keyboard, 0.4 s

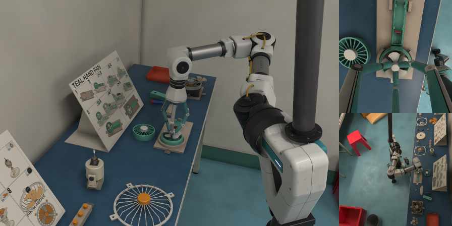R 70 700 1094, 0 100 0, 78 0 -63, 16, tips 0 -15 198, 12 7 199, -12 8 199. Base. Camera 760, 4 49 87, 100 -8 0

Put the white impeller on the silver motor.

> d1 f11 x15
